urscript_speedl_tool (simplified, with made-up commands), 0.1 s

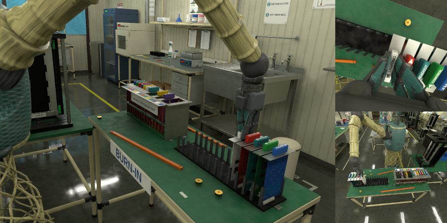R 279 340 832, 0 100 0, 54 0 -84, 12. Base. Camera 538, 1 32 95, 100 -4 0

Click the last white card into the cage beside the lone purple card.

speedl(in_tool([-0.006, -0.001, -0.050, 0.00, 0.00, 0.00]), a=5)
rq_move(255)
set_base([0.000, 0.000, 0.00])
